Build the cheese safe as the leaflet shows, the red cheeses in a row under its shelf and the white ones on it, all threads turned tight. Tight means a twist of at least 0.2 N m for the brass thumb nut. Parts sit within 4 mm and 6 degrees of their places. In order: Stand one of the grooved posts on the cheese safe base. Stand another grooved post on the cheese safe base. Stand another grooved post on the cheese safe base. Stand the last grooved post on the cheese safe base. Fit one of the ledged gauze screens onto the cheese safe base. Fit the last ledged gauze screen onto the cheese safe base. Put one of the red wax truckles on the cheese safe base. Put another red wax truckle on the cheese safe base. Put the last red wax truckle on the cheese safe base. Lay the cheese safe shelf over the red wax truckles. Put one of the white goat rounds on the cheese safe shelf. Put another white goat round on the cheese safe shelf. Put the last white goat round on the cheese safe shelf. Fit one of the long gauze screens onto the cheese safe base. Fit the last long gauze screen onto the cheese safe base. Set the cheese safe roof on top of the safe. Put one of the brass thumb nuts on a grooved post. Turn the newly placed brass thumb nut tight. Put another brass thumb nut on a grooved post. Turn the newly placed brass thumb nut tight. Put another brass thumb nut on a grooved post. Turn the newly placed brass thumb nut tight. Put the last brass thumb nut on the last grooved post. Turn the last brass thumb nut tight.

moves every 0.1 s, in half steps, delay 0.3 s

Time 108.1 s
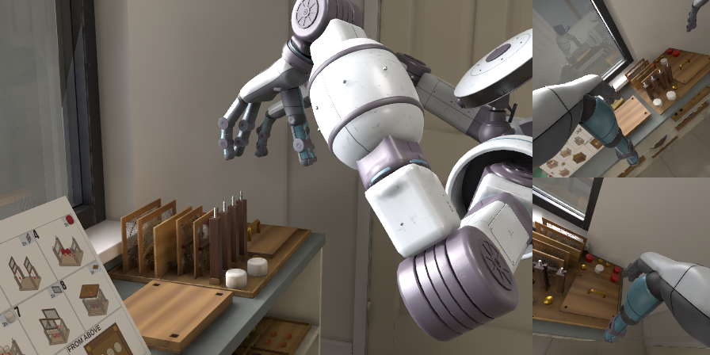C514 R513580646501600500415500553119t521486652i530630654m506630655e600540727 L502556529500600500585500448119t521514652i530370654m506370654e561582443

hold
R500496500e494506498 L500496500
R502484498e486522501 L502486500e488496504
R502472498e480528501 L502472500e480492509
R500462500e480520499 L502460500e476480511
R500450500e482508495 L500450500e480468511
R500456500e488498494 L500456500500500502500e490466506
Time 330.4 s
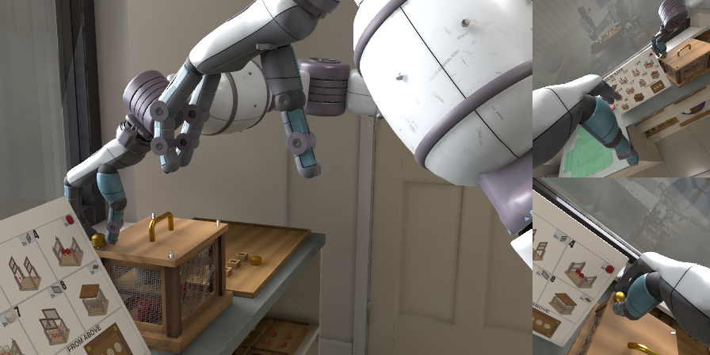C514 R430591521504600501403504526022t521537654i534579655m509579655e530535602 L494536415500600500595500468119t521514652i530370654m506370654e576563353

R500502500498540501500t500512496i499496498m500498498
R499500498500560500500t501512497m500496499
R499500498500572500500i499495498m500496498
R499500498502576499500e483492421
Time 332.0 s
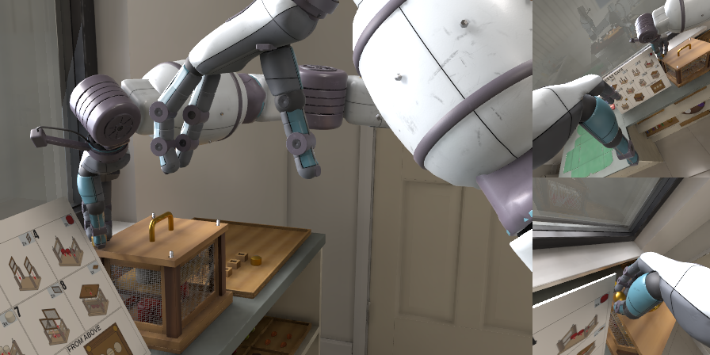C514 R430591521502600497468503595020t520537654i534579655m509578654e525536573 L494536415500600500595500468119t521514652i530370654m506370654e576563353

R503502501497422499500t500497499i500501500e515498591
R498500501498422501500
R500500500498424501500t501504500i500498500m500498500
R500500500497434499500t501505500i500495500m500495500e517510562
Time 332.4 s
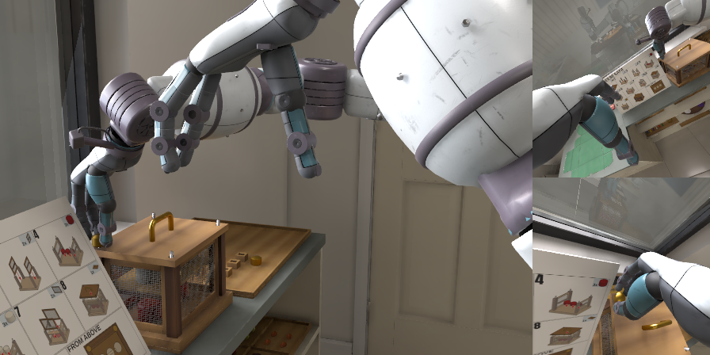C514 R430591521504600499425504567026t520535654i534581655m509581654e527534591 L494536415500600500595500468119t521514652i530370654m506370654e576563353

R500502500497450499500i500495500
R500500500498472501500t501502500i500495500m500495500
R500502500498492501500i500499500m500499500
R498502501498518501500t500505499i499498499m500499499
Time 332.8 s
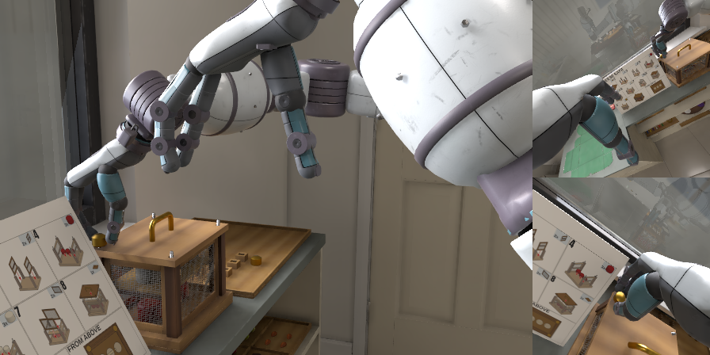C514 R430591522505600501402504521021t521537653i534578655m509578655e530536603 L494536415500600500595500468119t521514652i530370654m506370654e576562353

R500502500498540501500t500509498i499497499m500498499
R499500498500558500500t500510497i499496498m500496498e489486453
R499500498500570500500
R501500497502576499500t502509498i499495499m500495498
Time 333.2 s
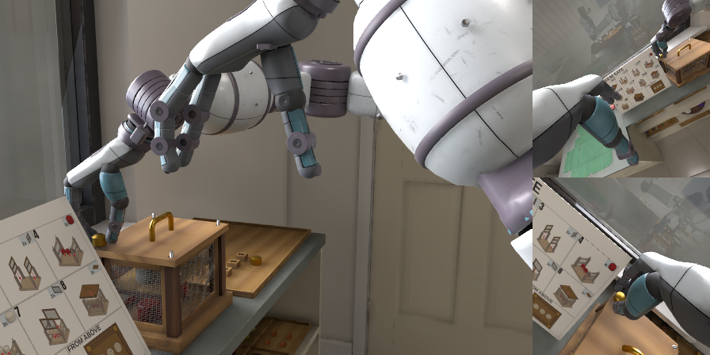C514 R430591522504600500402504519019t521537653i534577655m509577655e531536604 L494536415500600500595500468119t521514652i530370654m506370654e576562353

R501500497502578499500e481500411
R499500498502578499500
R500500500502576499500e486504402
R500500500502566499500
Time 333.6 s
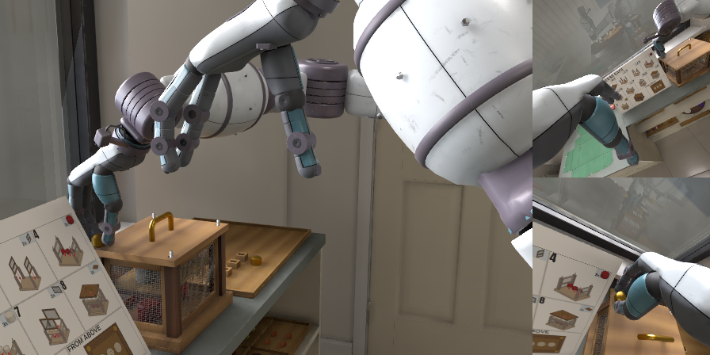C514 R430592521504600498422504562017t520539653i534577654m509577654e527535592 L494536415500600500595500468119t521514652i530370654m506370654e576562353

R502500499504550498500t501507498i500497499m500497499
R502498499502528499500t500502500i500499500m500499500
R500498500502510499500t500499500i500501500m500501500
hold
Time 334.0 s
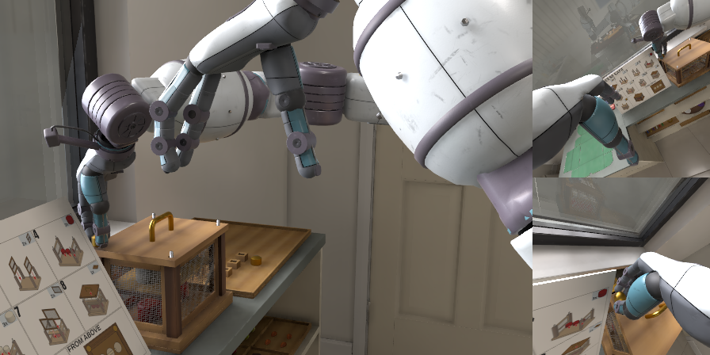C514 R430591521502600496470504595017t521538653i534576655m509576654e525537570 L494536415500600500595500468119t521514652i530370654m506370654e576562353

R500498500i500501500m500501500
Rt500499500i500501500m500501500
Rt500497500i500503500m500503500
Ri500504500m500503500
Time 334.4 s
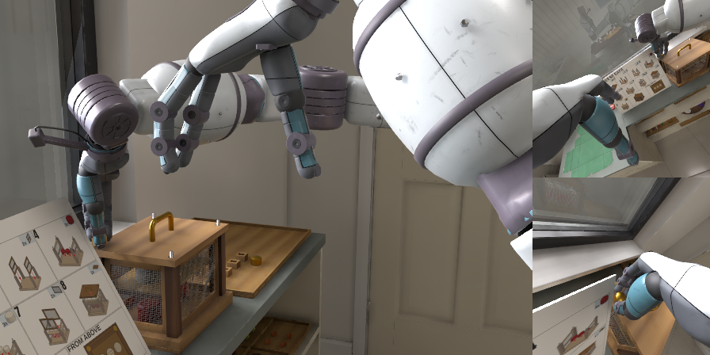C514 R430591521503600497478503597020t520537653i534577655m509577654e525537568 L494536415500600500595500468119t521514652i530370654m506370654e576562353

Rm500503500
Rt501500500
R500500500500490500500
R499500498500470500500
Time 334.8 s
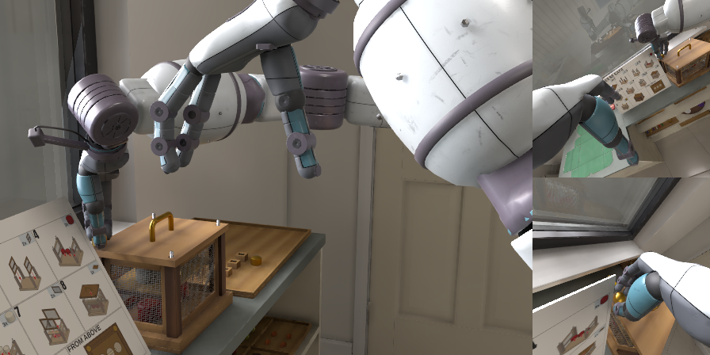C514 R430591521503600497477503597027t520534653i534581655m509581654e525537567 L494536415500600500595500468119t521514652i530370654m506370654e576562353

R500500500498450501500e504486568
R501500502498436501500
R501498502498426501500
R501500502498422501500e514494592
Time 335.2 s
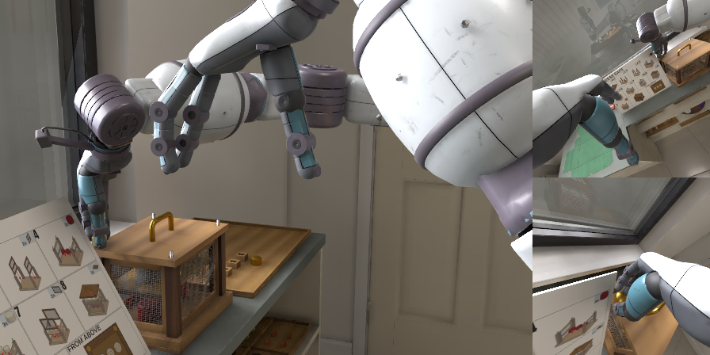C514 R430591521503600498463503593027t521534653i534582655m509581654e525536571 L494536415500600500595500468119t521514652i530370654m506370654e576562353

R501500502498422501500
R500500500497424499500
R500500500497430499500t500504500i500495500m500496500e516510567
R500502500498440501500t500506500i500494500m500495500
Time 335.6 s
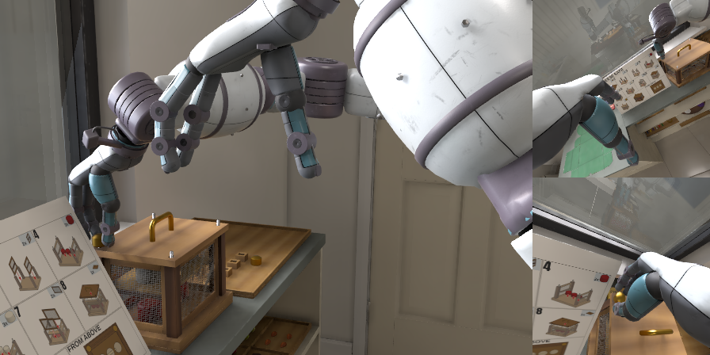C514 R430591521504600500416503555027t521534653i534582655m509581654e528534593 L494536415500600500595500468119t521514652i530370654m506370654e576563353

R498502501498460501500i500493500m500495500
R500502500498482501500t500501500i500493500m500495500
R500502500497506499500t500503499i499498499m500499499
R500502500497528499500t501507498i499497499m500498499
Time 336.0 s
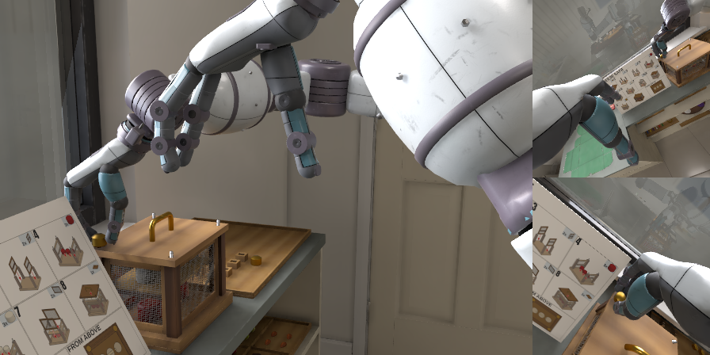C514 R430591521504600501401504515019t521537654i534577655m509577655e531536604 L494536415500600500595500468119t521514652i530370654m506370654e576562353

R499502498500550500500t501512497i499497498m500497498e490486461
R500502500500566500500i499496498
R501500497502574499500
R499500498502578499500e483494416
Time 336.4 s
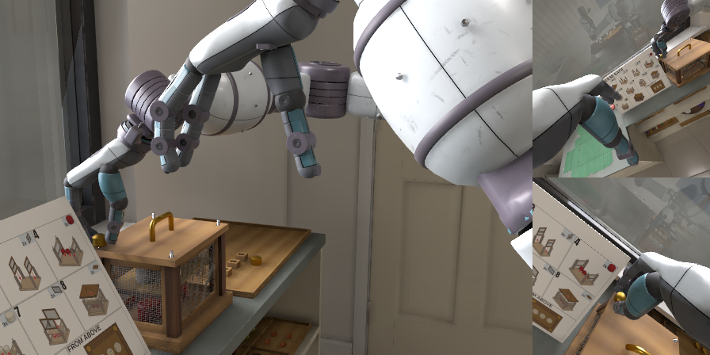C514 R430592521504600499406504533018t521538653i534576655m509577654e530536601 L494536415500600500595500468119t521514652i530370654m506370654e576562353

R499500498502578499500i499495499
R499500498502578499500
R499500498502570499500
R499500498504560500500e496502415
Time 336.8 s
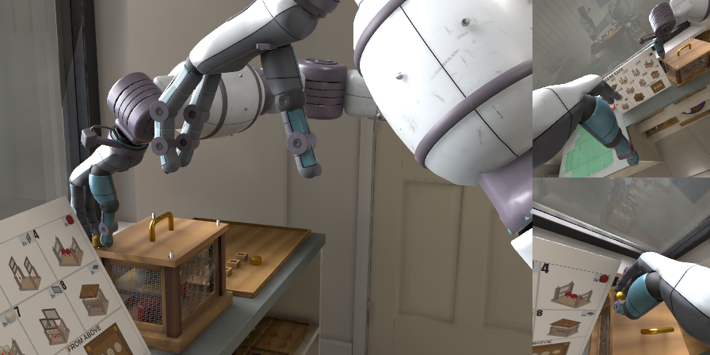C514 R430591521504600497432505573018t521539653i534576654m509577654e527535589 L494536415500600500595500468119t521514652i530370654m506370654e576562353

R502500499504540498500t501505499i500498499m500498499
R502498499502518499500t501500500i500501500m500500501
R501498502500494500500t500499500m500501500
R498498501500472500500t500499500
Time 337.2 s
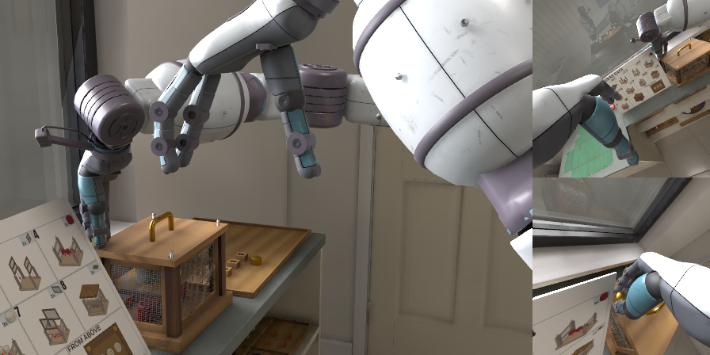C514 R430592521502600497476504597018t521538653i534576655m509577654e525536569 L494536415500600500595500468119t521514652i530370654m506370654e576562353

R501498502500450500500t500499500i500501500m500501499
R501498502500434500500t500499500m500501500
R501498502500426500500t500496500i500504500m500504500e514488594
R500500500498424501500t500496500m500503500
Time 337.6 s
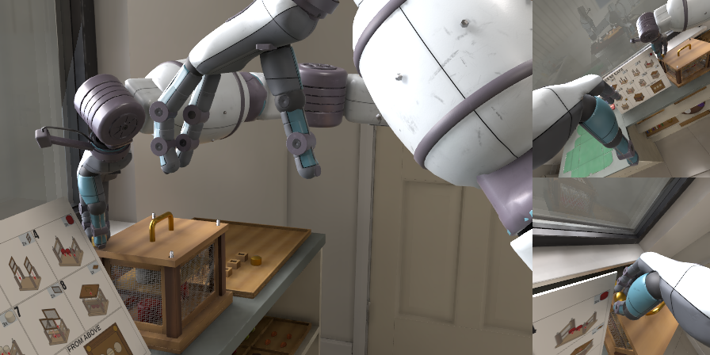C514 R430591521503600497464504593021t521537653i534577655m509579655e525536571 L494536415500600500595500468119t521514652i530370654m506370654e576562353

R500500500498422501500t500498500m500502500e516498586
R501502502497422499500
R499500503497430499500t501506500i500495500m500496500e518510570
R498500501496440502500t501507500i500494500m500495500
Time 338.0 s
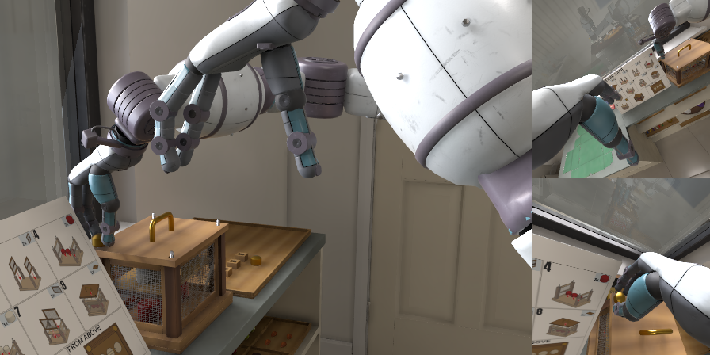C514 R430591521504600500417504555028t521533653i534581655m509582654e528534593 L494536415500600500595500468119t521514652i530370654m506370654e576563353

R500502500496460502500i500493500m500495500
R500502500498482501500t500500499i499493500m500495500
R500500500498506501500t500503499i499497499m500499500
R499502498497528499500t500508498i499497498m499499499e494490479
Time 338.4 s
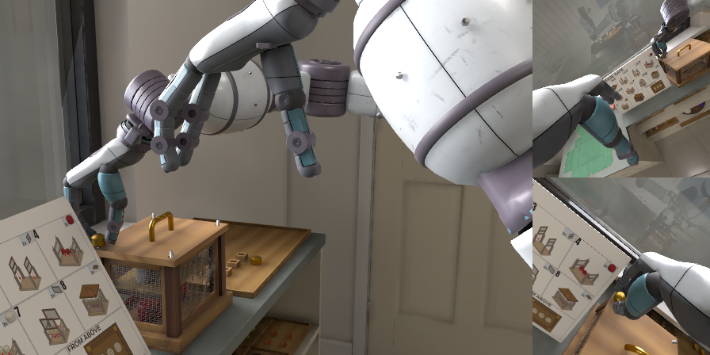C514 R430592521504600501402504517020t521538654i534577655m509578654e530536603 L494536415500600500595500468119t521514652i530370654m506370654e576562353

R500502500499550498500t501512497i499497498m499499498
R500500500500566500500t501509498i499497499
R501500497502574499500e483492427
R499500498502578499500i499495498m500497499
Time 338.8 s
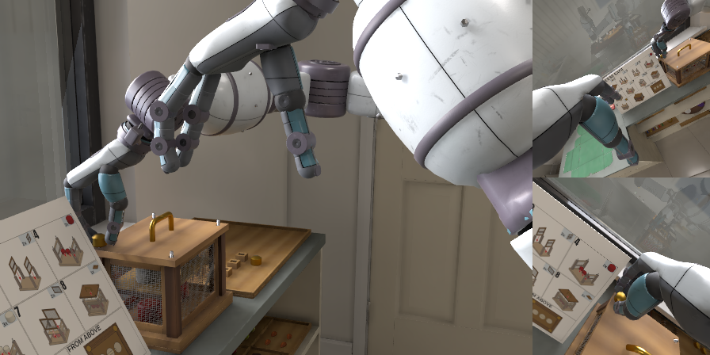C514 R430592521505600499404505527018t521538653i534576655m509577654e530536603 L494536415500600500595500468119t521514652i530370654m506370654e576562353

R499500498502578499500t502509498m500496499
R499500498502578499500i499494498e487502404
R500498500504570498500i499495499
R502498499504558500500
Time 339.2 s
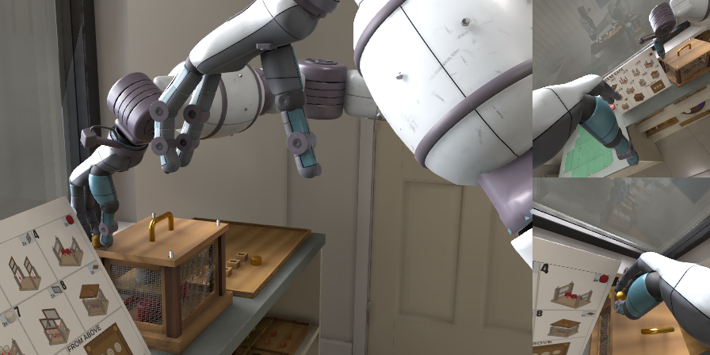C514 R430592521503600496437505578017t520539653i534576654m509578654e526536585 L494536415500600500595500468119t521514652i530370654m506370654e576562353

R502498499503540501500t501505499i500497499m500498499
R500498500502520499500t499500500i500500499m500500499
Rt500499500m500501500
Rt500499500i500501500
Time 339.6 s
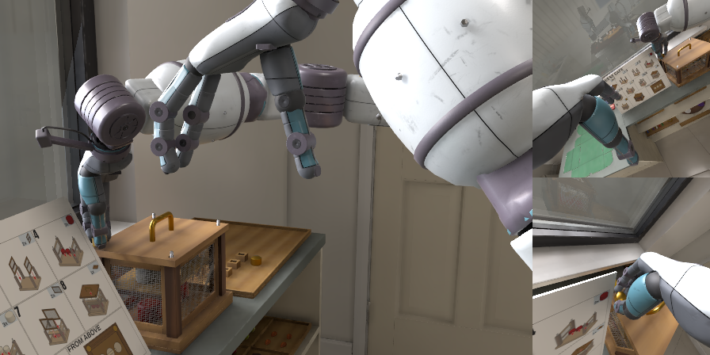C514 R430592521502600496475504597017t521539653i534576655m509577654e525537569 L494536415500600500595500468119t521514652i530370654m506370654e576562353

R500498500t500499500i500501500m500501500
R500498500t500499500i500502500m500502500
Rt500497500i500503500m500503500
Rt500498500m500502500
R500500500500490500500t501498500i500503500
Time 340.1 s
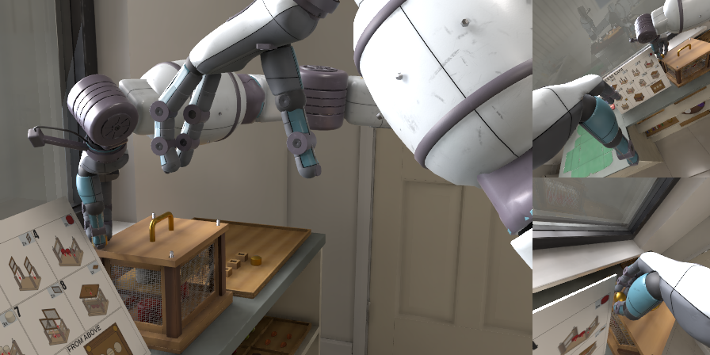C514 R430591521502600497478503597022t520537653i534578654m509579654e525537567 L494536415500600500595500468119t521514652i530370654m506370654e576562353

R500500500500470500500
R501500502500450500500e503488566
R502498504500434500500
R501498502498426501500
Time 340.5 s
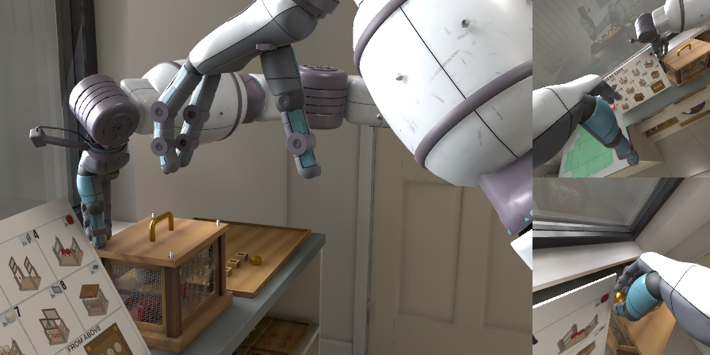C514 R430591521503600497472503596026t520534653i534581654m509581654e525537568 L494536415500600500595500468119t521514652i530370654m506370654e576562353

R501500502498424501500e517490595
R500500500497422499500
R500498500497422499500
R500502500498430501500t500505500i500497501m500498501
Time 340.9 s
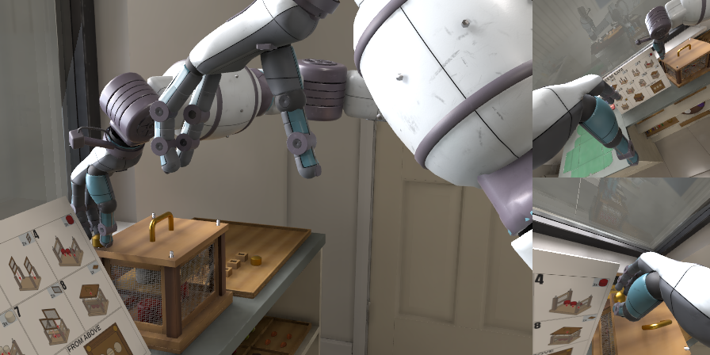C514 R430591521504600499430503572027t521534653i534582654m509581654e526535584 L494536415500600500595500468119t521514652i530370654m506370654e576563353

R499502503498442501500t500506500i500496501m500496501e517512558
R498502501496460500500t500506500i500495500m500496500
R500500500496480500500t500500499i500493500m500494500
R500502500498506501500i499493499m500499499
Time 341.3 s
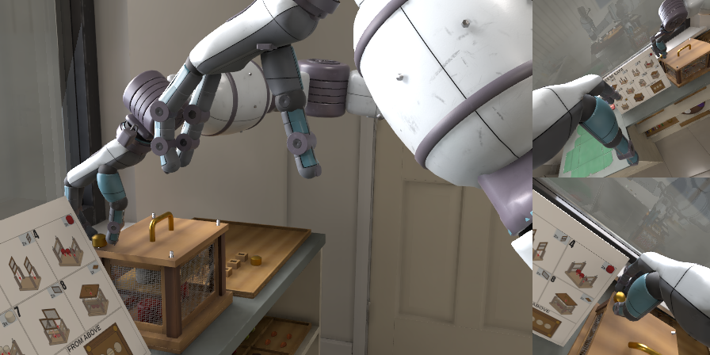C514 R430591521504600501404504526024t521536653i534581655m509580655e530536600 L494536415500600500595500468119t521514652i530370654m506370654e576563353

R499500498500530500500t500505499i499497499m500498499
R501500497500550500500t501511498e486486456
R499500498500566500500t502513498i499499499m500497499
R499500498500574500500t502509498i499497499e483488427
